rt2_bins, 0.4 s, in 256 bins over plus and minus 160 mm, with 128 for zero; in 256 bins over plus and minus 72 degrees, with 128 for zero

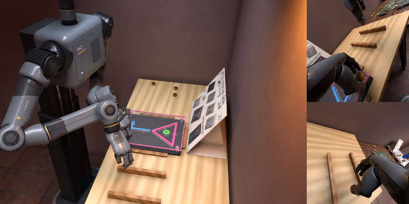R 401 -244 136, -6 5 -100, 79 -61 -8, 38, tips 17 19 123, 26 74 124, 6 74 125, -13 40 66. L 286 -55 56, 0 0 -100, -95 32 0, 38, tips 17 -20 124, 26 -74 125, 6 -74 124, -13 -40 65. Base. Camera 798 -937 1006, -29 75 -59, 93 37 1

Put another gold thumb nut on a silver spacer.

0 128 128 128 128 128 128 154 128 128 128 128 128 128 128 128 128 128 128 128 126 126 128 128 128 128 154 128 128 128 128 128 128 128 128 128 128 128 129 128 128 128
